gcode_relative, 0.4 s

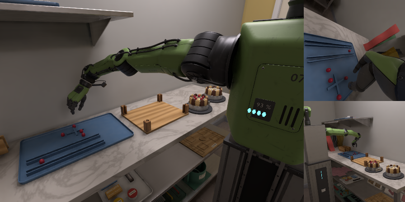R 226 -790 965, 17 -34 -92, 90 44 0, 18, tips 15 24 124, 15 70 126, 6 44 74, -10 41 66. Base. Camera 449 26 1323, -64 -67 -39, -72 70 -3

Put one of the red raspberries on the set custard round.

G91 G1 X-0.2 Y0.2 Z-39.7 A0.0 B0.0 C0.0 S18.3
